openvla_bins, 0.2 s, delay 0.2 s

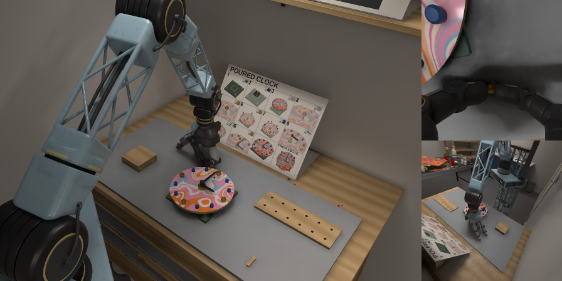R -23 78 1399, -2 80 60, -61 -48 63, 6, tips 0 -16 158, 30 123 159, 0 12 160, -30 123 158. Camera 1778, 2 -80 -59

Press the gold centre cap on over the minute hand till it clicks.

128 119 119 128 128 128 0 128 128 128 128 124 131 128 128 128 128 124 131
